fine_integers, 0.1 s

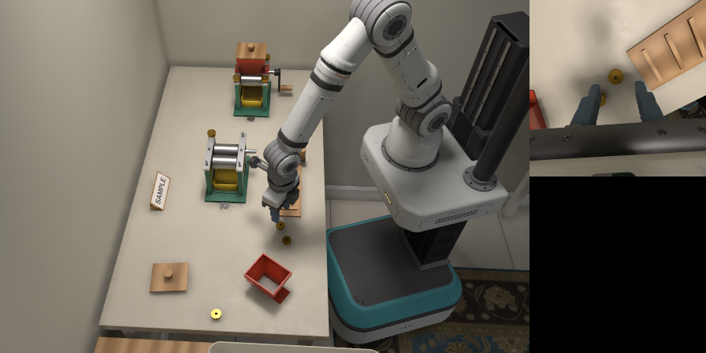R 476 80 70, -1 -1 -100, -74 -67 1, 42. Base. Camera 711 799 1142, -16 -61 -77, -96 26 -1
47597,7990,7019,28622,-12749,-39,4217,0,0,0

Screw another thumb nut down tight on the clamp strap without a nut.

47429,8315,5280,29203,-11360,-157,4217,13,6,1
